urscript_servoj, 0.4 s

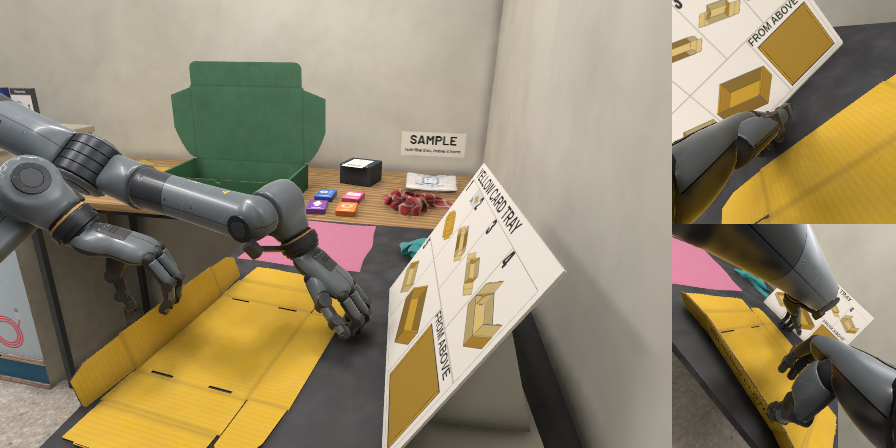R joints 15 13 -49 121 -17 -94 51, 484 -12 94, 12 -1 -99, 99 0 12, 44, tips 16 16 124, 26 77 125, 6 77 124, -15 77 121. L joints 61 5 -38 37 36 -54 12, 748 20 11, -9 2 -100, -92 38 9, 0, tips 67 -95 79, 27 -81 105, 6 -85 111, -16 -79 105. Torso joints 633. Base. Camera 721 -630 444, 7 93 -35, 100 -7 1
servoj([0.2565, 0.2245, -0.8521, 2.1045, -0.2896, -1.6343, 0.8956]) # right
rq_move(137) # right
set_thumb([0.016, 0.016, 0.124]) # right
set_index([0.026, 0.077, 0.125]) # right
set_middle([0.006, 0.077, 0.124]) # right
set_ring([-0.015, 0.077, 0.121]) # right
servoj([1.0683, 0.0953, -0.6561, 0.6543, 0.6357, -0.9464, 0.2017]) # left
rq_move(255) # left
set_thumb([0.067, -0.095, 0.079]) # left
set_index([0.027, -0.081, 0.105]) # left
set_middle([0.006, -0.085, 0.111]) # left
set_ring([-0.016, -0.079, 0.105]) # left
set_torso([0.633])
set_base([0.000, 0.000, 0.0000])

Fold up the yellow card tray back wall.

servoj([0.2971, 0.1933, -0.9409, 2.0501, -0.4119, -1.7683, 1.1152]) # right
set_thumb([0.016, 0.015, 0.124]) # right
servoj([1.0677, 0.0954, -0.6561, 0.6552, 0.6356, -0.9463, 0.2016]) # left
set_thumb([0.066, -0.095, 0.079]) # left
set_index([0.027, -0.082, 0.105]) # left
set_base([0.000, 0.000, -0.0001])
